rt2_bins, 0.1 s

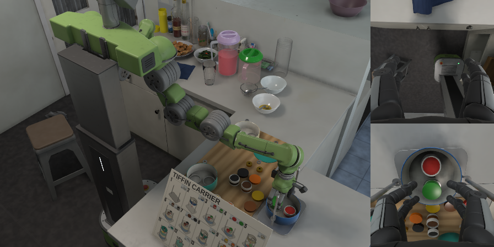R 127 -753 77, 0 0 -100, -100 2 0, 59, tips 19 -37 147, 18 37 146, -18 39 147, -18 -37 148. L 459 263 151, 0 0 -100, 0 -100 0, 126, tips 18 74 147, 18 -74 147, -18 -74 147, -18 74 147. Base. Camera -746 -1049 1253, 56 50 -66, 64 -77 -5

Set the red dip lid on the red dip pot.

0 121 137 141 128 128 110 135 128 128 128 128 128 128 128 128 128 128 128 127 128 128 128 128 128 128 0 128 128 128 128 128 128 128 128 128 128 128 128 128 128 128
